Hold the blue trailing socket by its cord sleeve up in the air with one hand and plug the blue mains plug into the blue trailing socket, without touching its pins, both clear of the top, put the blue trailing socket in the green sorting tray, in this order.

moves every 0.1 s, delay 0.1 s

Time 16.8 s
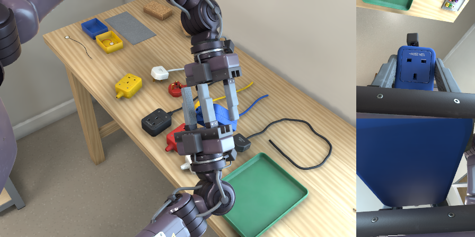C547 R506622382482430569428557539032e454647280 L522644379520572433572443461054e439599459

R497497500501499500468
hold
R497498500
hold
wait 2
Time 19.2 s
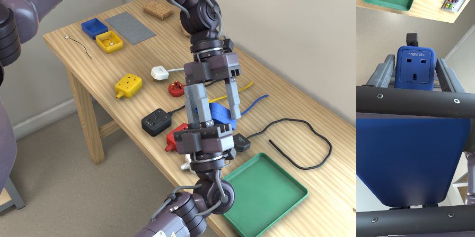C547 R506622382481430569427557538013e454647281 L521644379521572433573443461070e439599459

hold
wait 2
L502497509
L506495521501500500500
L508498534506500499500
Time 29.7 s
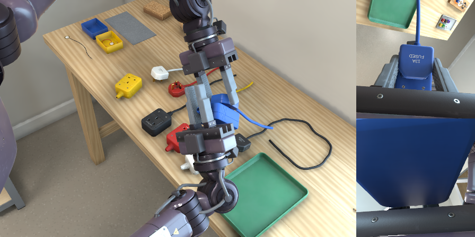C547 R506622382478428565427557538015e454647285 L523640386533577445573443462049e435598460

R494492503507495497500 L494504484498503501500
R494491503506495497500 L493503483
R494491504506495496500 L493503483
L493503483
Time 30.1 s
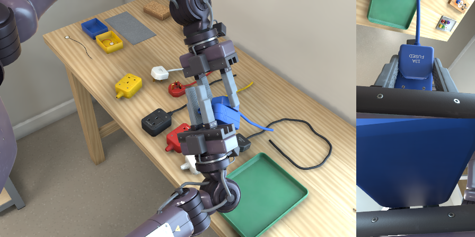C547 R506623382476427564428557539015e453646287 L523641385533577446573443463049e436598460

L493503483496505502500
hold
L492502484496505503500
R494490504504496498500 L492500486497504502500
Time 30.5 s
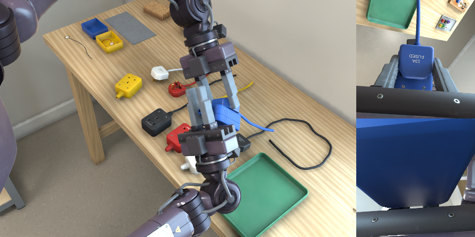C547 R507623382476427564428557539015e453646287 L523641385533577446573442463049e436598460

R494491503501499499500 L493499489498503501500
R495493502499501500500 L494498493500501500500
R497495502497502501500 L496497496502500499500
R497496502498501501500 L497498498
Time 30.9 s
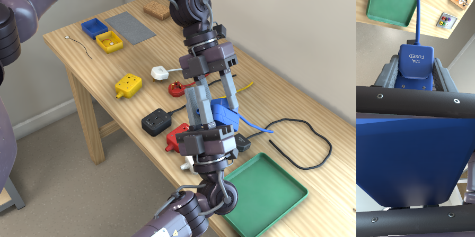C547 R506622382479428567428557539015e453647283 L522641384532577445573443462049e436598460

hold
hold
R498497501
hold
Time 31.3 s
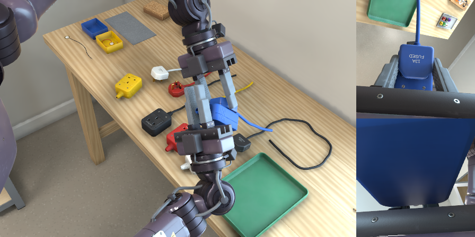C547 R506622382481430568428557539015e454647281 L522640384532577445573443462049e436598460

L498499498
L498499499501500499510
L498499499501500499509
L499499499
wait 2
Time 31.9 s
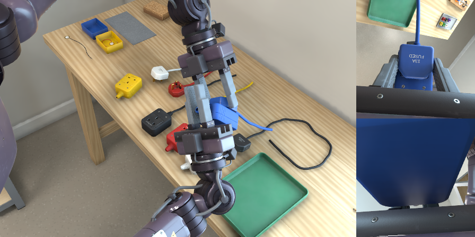C547 R506622382481430568427557539015e454647281 L522640384533577446572443462058e436598460

hold
hold
L499498502
L500497504
L499497503
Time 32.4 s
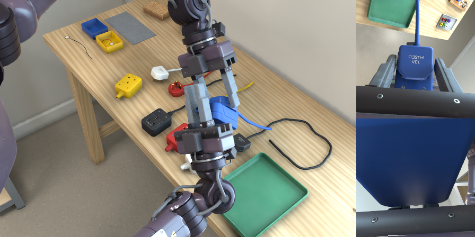C547 R506622382481430568427557538015e454647282 L522640385533578446572443461058e436598460

hold
hold
L499499499500500500460
L499499499500500500460
L499499499500500500460
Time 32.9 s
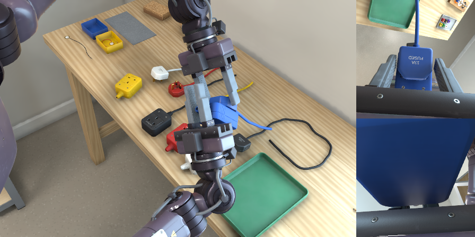C547 R506622382481430568427557538015e454647282 L522640386533577446572443462058e435598460

L498499499500500500460
L499499499500500500490
L499499499500500500490
L499499499500499500490
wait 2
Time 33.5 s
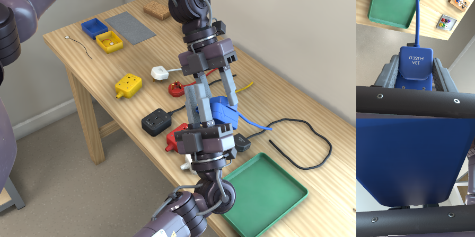C547 R506622382481430568427557538015e454647282 L522640386533578446572443462049e435598460

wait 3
R498497499502498498500 L498500496499500500500
R497497500505497497500 L498501494499501501500
R497495502507496497500 L497503492498502501500
R496494503507494496500 L497503489497503501500
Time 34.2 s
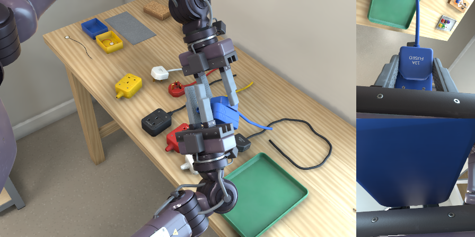C547 R506622382479428566428557539015e454647284 L523640386533578446572443462049e436598460

R495493503507494496500 L495503487497503502500
R494492503508494496500 L494503485
L493503484497504502500
L492502483496504502500
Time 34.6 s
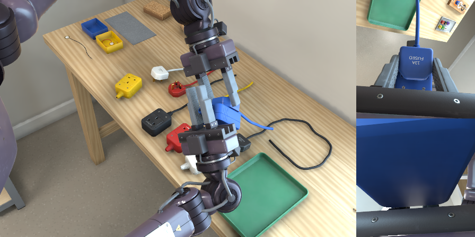C547 R507623382476427563427557539015e454646288 L523641386534578447573443462049e436598460

L492502483495505502500
hold
R494491504504497498500 L493500486497503502500
R495492503501499499500 L493499489499502501500
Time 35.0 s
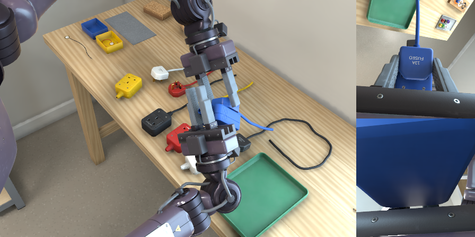C547 R506623382476427564428557539015e453646288 L523641386533577445573442463049e436598460

R496494502498501501500 L495497493500501500500
R497496502496503502500 L495497496501500500500
R497497501 L497498497
hold
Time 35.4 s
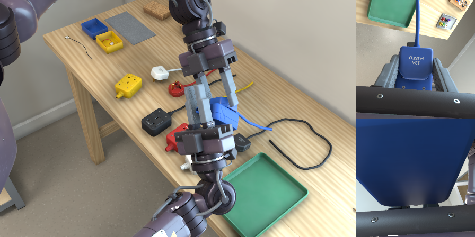C547 R506622382481429568428557539015e454647282 L522640385532577445573443462049e435598460

R498499501
hold
hold
R497497501503497498500 L498500495
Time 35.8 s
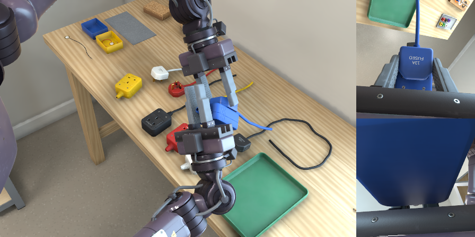C547 R506622382481429568428557539015e454647282 L522640385532577445573443462049e436598460

R497496502506495497500 L498502493500500500500
R496494503507494496500 L497503490499501501500e504498498
R495493504508494496500 L495504487498502501500
R494492505508494496500 L494504484498503501500
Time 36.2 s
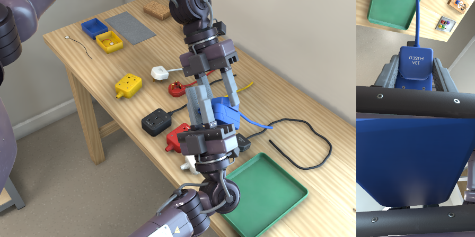C547 R506622382477427565427557538015e454646286 L523641386534578447573443463049e436597460

L493504482497504502500
L492503481
Re502490522
hold
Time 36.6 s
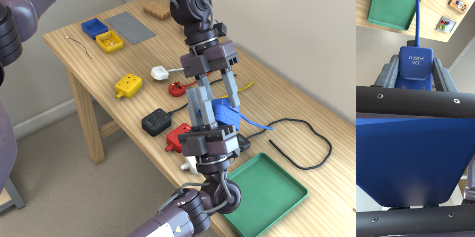C547 R507623381476427564428557539015e453647288 L523641386533578447573443463049e436597460

hold
R494489506507494496500 L493503482
R494489507
R493489507
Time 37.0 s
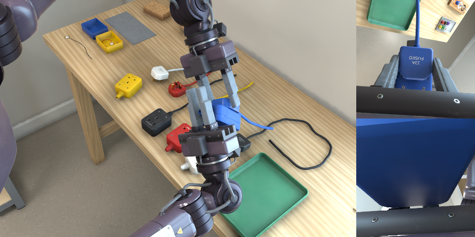C547 R507623381475426563427557538015e454646287 L523641386534578447573443463049e436597460

hold
hold
R492488507 L492503482497504502500
R492487507 L493505483
R491486507507495496500 L494506484
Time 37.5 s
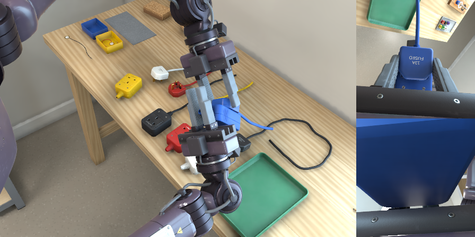C547 R507623381476426563428557539015e454646287 L523641386533577446573443463049e436597460

R491484506 L494507485497504502500
L494507485497503503500
L494506486497503502500
R491485506
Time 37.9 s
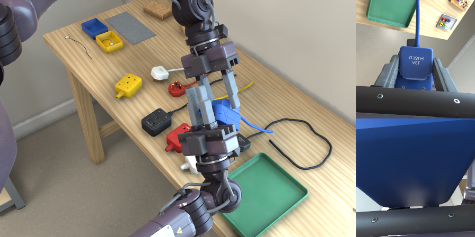C547 R507623382476426563427557539015e453646287 L523641385532577444573443463049e436597460

R491486506507495495500
R491486505 L495506487499502501500
hold
hold
hold
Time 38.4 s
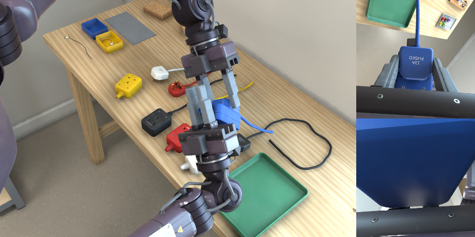C547 R506622382475426563428557539015e454646288 L523641385532576444573442463049e436597460

R492488505504497498500 L494504488500502501500
R493490504500500499500 L494502490
R494492502498502501500 L495500492500501500500
R496495501497502502500 L496499495501500500500
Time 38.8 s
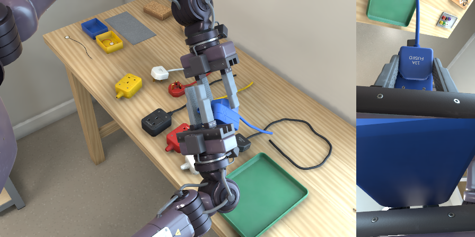C547 R506622382478428566428558539015e454647284 L523641385531576444573443462049e436597460

R497497501497502502500 L497499497502499499500
R498499500498502501523 L498498499
R498499500499501501500
hold
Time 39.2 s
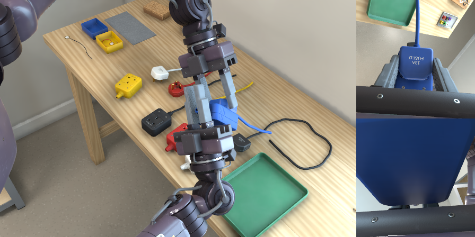C547 R506622382482430569428557539015e453648279 L522640384532577445573443462049e436597460

hold
hold
hold
R499500498 L499499500
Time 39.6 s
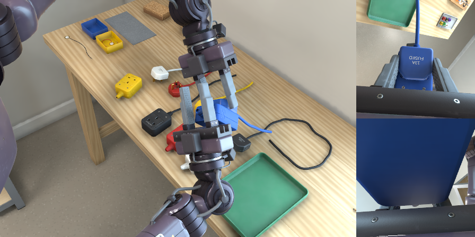C547 R506622382482430570427557539038e453648279 L522641384532577445573443462049e436597460

R499504493 L502499504
R500509487 L505499510
R501515479 L509501514503500499500
R501518472 L513504515506501498500
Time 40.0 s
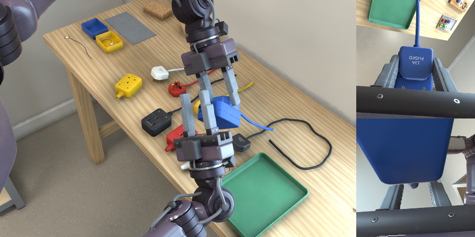C547 R506625378482430570427557539038e453648278 L524641388532577446573443462049e436597460

R497516464 L515508509510501498500
R491511459 L514512501514501497500
R487505456 L512513495516501497500
R484502456 L511513492517500497500
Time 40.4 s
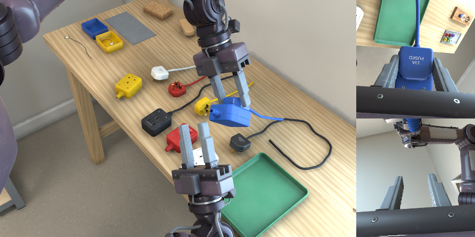C547 R505632363483431570427557539038e449651267 L531646391534585459570448451049e443597457

R484500457 L510513491517500496500
R484500458 L510514492517501496500
R486500463 L511514492517501496500
R488500469e493501490 L511513491517501496500e528494477
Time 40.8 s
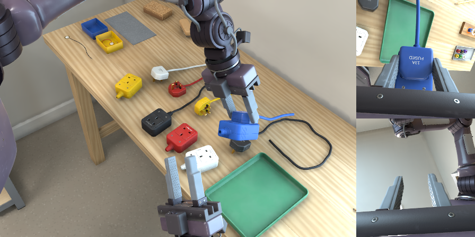C547 R498632344483431570427557539038e441653251 L536653388538591481567459438049e454597451

R491500476e493498486 L511513491517501497500e527489475
R493500483e490500488 L511513492516500496500e527488473
R495499490 L510515491516500496500e527490470
L510517491517501496500e527490466
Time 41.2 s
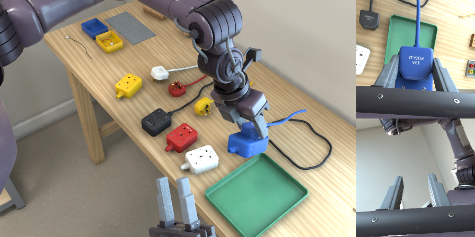C547 R495632335483431570427557539038e436652243 L542659384543590504565473429049e466594440

L511520492517501497500e526489462
L511523491516501497500e525488457
L510529491516501496500e524492452
L510534492516501496500e522504450
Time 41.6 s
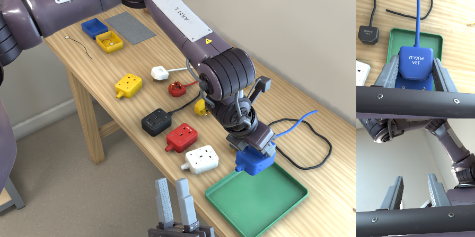C547 R495632335483430570427557539038e436652243 L547670380547584526563489423049e477589425

L507538494513501497500e517517458
L504540495508501498500e512524469
L501538498504500499500e507526480
L499534499e503526489
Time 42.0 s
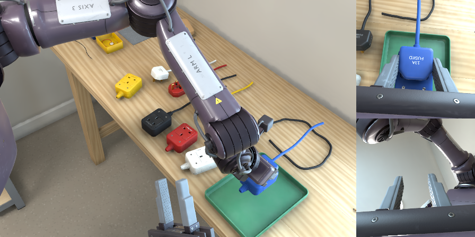C547 R495632335483430569427557539038e436652243 L551687378551577539561500421049e484594407

L497528500
L497522500
L498516500
L498511500
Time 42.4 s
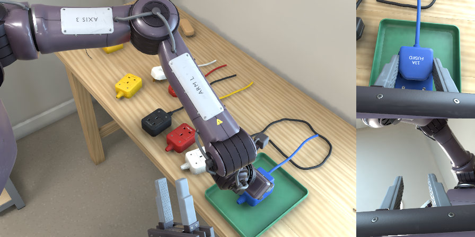C547 R495632335483430570427557539038e436652243 L551699378550577540562500421049e485602404

hold
L499500500
hold
hold
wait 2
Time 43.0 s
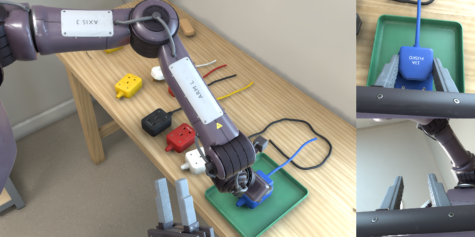C547 R495632335482430570427557539038e436652243 L551701378550577539562500421049e485604403

R499499501
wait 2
R499500500
hold
L499499500501500500523
hold
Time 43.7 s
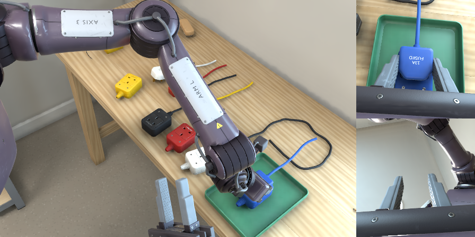C547 R495632335482430570427557539038e436652243 L551701378550577539562500421049e485604403

L498499500500500499500
hold
L499499500
hold
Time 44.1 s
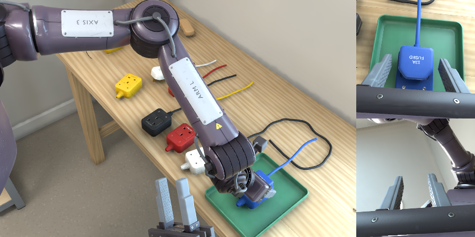C547 R495632335482430570427557539038e436652243 L551701378551577540562500421072e485604403

L498498499
L495491497
L491481494
L486471490
L483463488e501482500
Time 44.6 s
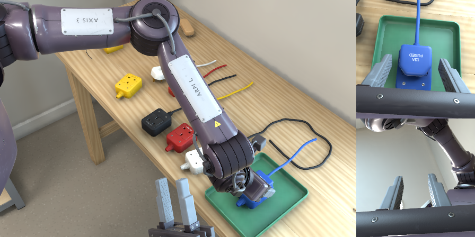C547 R495633335483430570427557539038e436652243 L549697377551577539562500421072e485602404

L482461487e501474494
L483465487e501468487
L486472490e500471486
L490479493e499478489
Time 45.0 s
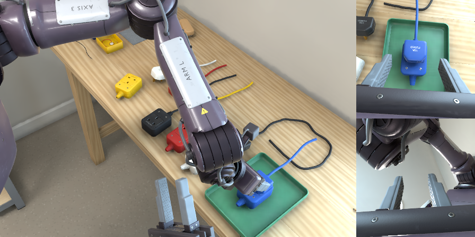C547 R495632335482430570427557539038e436652243 L542681371551577539562499421072e485591403

L494489497e499488494
hold
hold
hold
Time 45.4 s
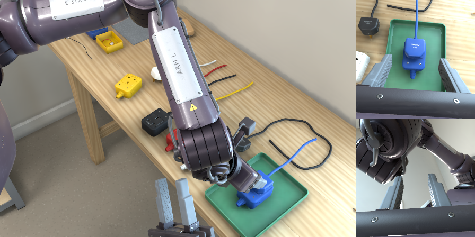C547 R495632335482430569427557539038e436652243 L539676369551577539562500421072e484584400

hold
hold
hold
hold
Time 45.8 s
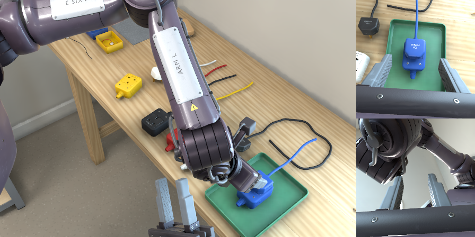C547 R495632335482430570427557539038e436652243 L539676369551577540562500421072e484584400

hold
hold
hold
hold
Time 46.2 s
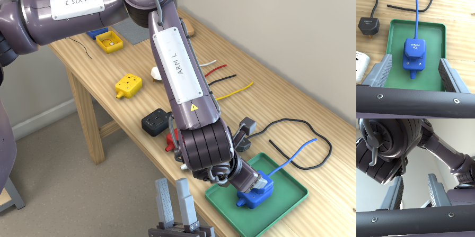C547 R495632335482430570427557539038e436652243 L539676369551577540562500421072e484584400

done
